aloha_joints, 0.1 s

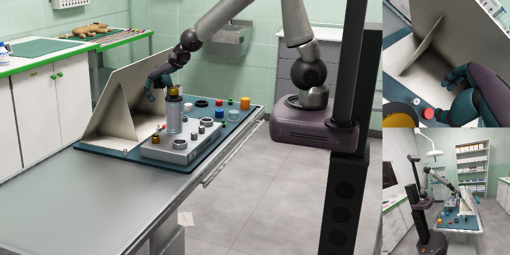R joints -15 20 -4 112 -24 12 32, 545 91 144, -1 -1 -100, 100 1 -1, 41, tips 15 19 124, 24 75 125, 7 75 126, -10 40 66, -21 39 60. Torso joints 741. Base. Camera -77 1448 635, 32 -87 -37, -94 -35 0
[-0.261, 0.356, -0.076, 1.959, -0.416, 0.215, 0.562, 0.43, 0.015, 0.019, 0.124, 0.024, 0.075, 0.125, 0.007, 0.075, 0.126, -0.010, 0.040, 0.066, -0.021, 0.039, 0.060, 0.741, 0.000, 0.000, 0.000]

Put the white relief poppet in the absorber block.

[0.117, 0.400, 0.302, 1.958, -0.333, 0.168, 0.213, 0.43, 0.015, 0.018, 0.124, 0.024, 0.075, 0.125, 0.007, 0.075, 0.126, -0.010, 0.040, 0.065, -0.021, 0.039, 0.060, 0.741, 0.000, 0.000, 0.000]
